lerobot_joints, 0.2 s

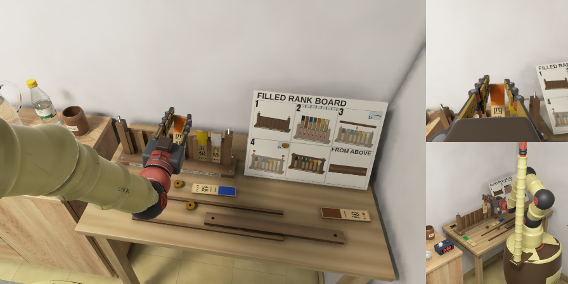R joints 22 -31 96 88 -24 -63 16, 611 -130 1070, 100 -2 -5, -2 -100 -9, 37. Torso joints 255. Base. Camera 21 -310 1605, 69 10 -72, 15 -99 0
{"j1.pos": 22.5, "j2.pos": -30.8, "j3.pos": 96.3, "j4.pos": 88.0, "j5.pos": -24.3, "j6.pos": -62.8, "j7.pos": 15.9, "grip.pos": 28, "t1.pos": 254.5, "forward.pos": 0.0, "left.pos": 0.0, "turn_left.pos": 0.0}

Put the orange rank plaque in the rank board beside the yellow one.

{"j1.pos": 22.4, "j2.pos": -27.5, "j3.pos": 96.4, "j4.pos": 85.1, "j5.pos": -24.0, "j6.pos": -65.9, "j7.pos": 11.0, "grip.pos": 20, "t1.pos": 254.5, "forward.pos": -0.1, "left.pos": -0.2, "turn_left.pos": 0.0}
